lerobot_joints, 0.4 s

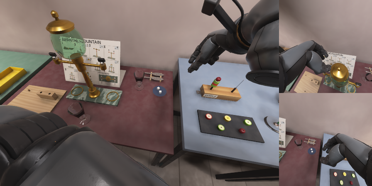R joints 85 55 -51 135 73 -87 99, 445 50 388, -4 31 -95, 100 9 -1, 24, tips 17 26 124, 25 67 125, 6 67 125, -13 41 67. L joints -45 85 101 107 85 -107 64, 309 573 566, 37 -20 -91, -52 -86 -2, 30, tips 17 -24 124, 26 -70 124, 6 -70 125, -13 -40 66. Torso joints 571. Camera 114 40 600, 53 33 -78, 53 -85 0
{"right_j1.pos": 84.9, "right_j2.pos": 55.0, "right_j3.pos": -50.9, "right_j4.pos": 134.7, "right_j5.pos": 72.9, "right_j6.pos": -87.3, "right_j7.pos": 98.8, "right_grip.pos": 25, "right_thumb_x.pos": 17.2, "right_thumb_y.pos": 26.4, "right_thumb_z.pos": 123.6, "right_index_x.pos": 25.3, "right_index_y.pos": 67.0, "right_index_z.pos": 124.5, "right_middle_x.pos": 5.6, "right_middle_y.pos": 67.5, "right_middle_z.pos": 124.9, "right_ring_x.pos": -13.1, "right_ring_y.pos": 40.5, "right_ring_z.pos": 67.0, "left_j1.pos": -44.7, "left_j2.pos": 85.1, "left_j3.pos": 100.8, "left_j4.pos": 107.4, "left_j5.pos": 85.1, "left_j6.pos": -107.5, "left_j7.pos": 63.8, "left_grip.pos": 31, "left_thumb_x.pos": 16.8, "left_thumb_y.pos": -23.7, "left_thumb_z.pos": 123.6, "left_index_x.pos": 25.6, "left_index_y.pos": -69.7, "left_index_z.pos": 124.3, "left_middle_x.pos": 5.6, "left_middle_y.pos": -70.0, "left_middle_z.pos": 124.5, "left_ring_x.pos": -13.1, "left_ring_y.pos": -40.0, "left_ring_z.pos": 66.4, "t1.pos": 571.2}

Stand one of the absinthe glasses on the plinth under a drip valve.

{"right_j1.pos": 85.0, "right_j2.pos": 54.9, "right_j3.pos": -50.8, "right_j4.pos": 134.6, "right_j5.pos": 73.0, "right_j6.pos": -87.3, "right_j7.pos": 98.7, "right_grip.pos": 25, "right_thumb_x.pos": 17.1, "right_thumb_y.pos": 25.9, "right_thumb_z.pos": 123.8, "right_index_x.pos": 25.5, "right_index_y.pos": 67.1, "right_index_z.pos": 124.5, "right_middle_x.pos": 5.6, "right_middle_y.pos": 67.7, "right_middle_z.pos": 125.0, "right_ring_x.pos": -13.3, "right_ring_y.pos": 40.5, "right_ring_z.pos": 66.2, "left_j1.pos": -44.7, "left_j2.pos": 85.3, "left_j3.pos": 99.7, "left_j4.pos": 107.7, "left_j5.pos": 85.0, "left_j6.pos": -106.4, "left_j7.pos": 64.5, "left_grip.pos": 33, "left_thumb_x.pos": 16.8, "left_thumb_y.pos": -21.7, "left_thumb_z.pos": 123.6, "left_index_x.pos": 25.6, "left_index_y.pos": -71.7, "left_index_z.pos": 124.3, "left_middle_x.pos": 5.6, "left_middle_y.pos": -72.0, "left_middle_z.pos": 124.5, "left_ring_x.pos": -13.2, "left_ring_y.pos": -40.1, "left_ring_z.pos": 66.1, "t1.pos": 570.1}
